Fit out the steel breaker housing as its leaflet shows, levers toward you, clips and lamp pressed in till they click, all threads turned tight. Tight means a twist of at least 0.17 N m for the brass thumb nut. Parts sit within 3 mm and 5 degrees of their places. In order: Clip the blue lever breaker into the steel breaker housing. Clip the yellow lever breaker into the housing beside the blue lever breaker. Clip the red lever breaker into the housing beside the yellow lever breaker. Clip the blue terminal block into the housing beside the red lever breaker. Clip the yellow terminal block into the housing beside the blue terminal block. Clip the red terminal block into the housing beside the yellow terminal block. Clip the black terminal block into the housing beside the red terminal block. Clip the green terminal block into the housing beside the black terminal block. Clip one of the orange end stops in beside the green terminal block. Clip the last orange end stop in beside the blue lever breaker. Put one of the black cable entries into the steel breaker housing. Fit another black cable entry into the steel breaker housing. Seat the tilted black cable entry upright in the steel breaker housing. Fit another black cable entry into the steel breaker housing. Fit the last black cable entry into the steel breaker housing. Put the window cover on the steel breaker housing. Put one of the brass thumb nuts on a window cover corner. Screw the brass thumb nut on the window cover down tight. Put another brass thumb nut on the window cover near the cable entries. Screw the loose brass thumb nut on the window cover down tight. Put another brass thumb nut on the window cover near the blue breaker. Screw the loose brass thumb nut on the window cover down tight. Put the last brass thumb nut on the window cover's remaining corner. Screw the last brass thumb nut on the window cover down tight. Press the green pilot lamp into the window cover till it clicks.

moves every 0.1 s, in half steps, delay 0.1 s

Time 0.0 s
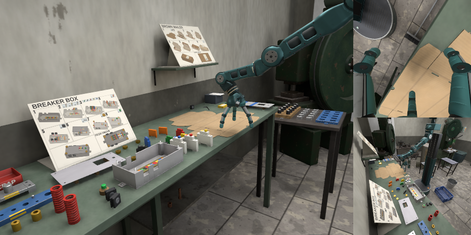C515 R574592542500600500421500562148t500416653i573542653m427542653e609509517

hold
R498500500500494502500t500506500i495497500m505497500
R497502503501484504500t500512500i490494500m510494500
R493504504501470506500t500511500i490494500m510494500
R488502503502458508500t500509500i491495500m509495500
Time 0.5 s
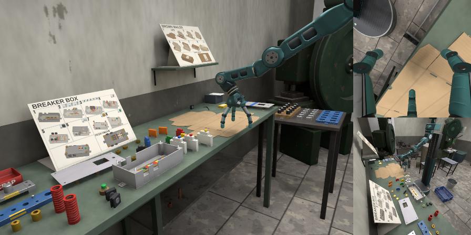C515 R573592542497600500415497552131t500426653i564537653m436537653e609510516

R488502501502446510500t500506500i491495500m509495500
R489502498502438510500t500505500i491495500m509495500
R492500494502436510500t500505500i491495500m509495500
R497496488502434510500t500507500i491495500m509495500
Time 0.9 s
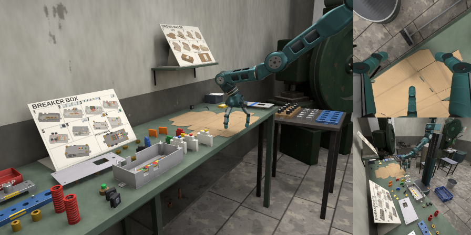C515 R570592542490600499401490512110t500434653i554531653m446531653e612517510

R504492481500434510500t500508500i491495500m509495500
R507490478500434510500t500508500i490494500m510494500
R512488474500434510500t500508500i490494500m510494500
R517484469502434510500t500508500i490494500m510494500
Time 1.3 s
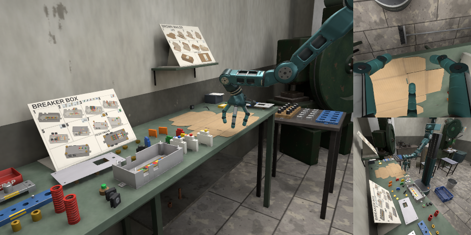C515 R572590538485599493408483465087t500443653i542525653m458525653e621528502

R521480466502434510500t500508500i496497500m504497500
R521478466503434512500t500508500i495497500m505497500
R521476468505434511500t500511500
R523474468507434511500t500505499i492495498m508495498
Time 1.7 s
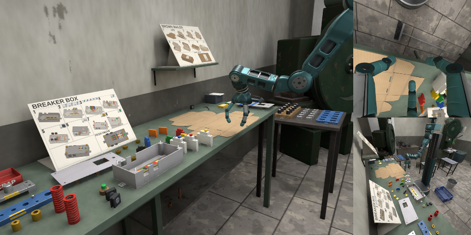C515 R576586530482598488436479426070t500454653i536521653m464521653e632537494

R523472468507434511500t500518495i476486491m524486491
R523472468507434511500t500503500i501500500m499500500
R521474468507434511500
R521474468508434508500
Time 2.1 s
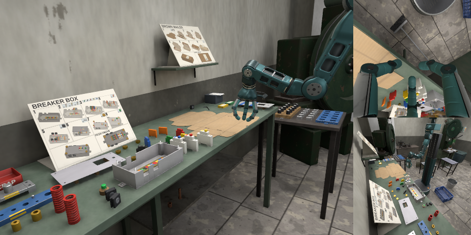C515 R581580524481597484479480404053t500462652i529517651m471517651e643542487

R522474470508436508500
R521478475506440509500
R518482479504448507500
R514486482503458505500
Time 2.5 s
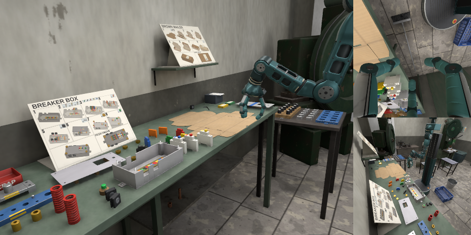C515 R585575518483597481523485404063t500460653i535520653m465520653e651545483

R509490486503468503500
R506494490500478502500
R503496495500486502500
R501498498
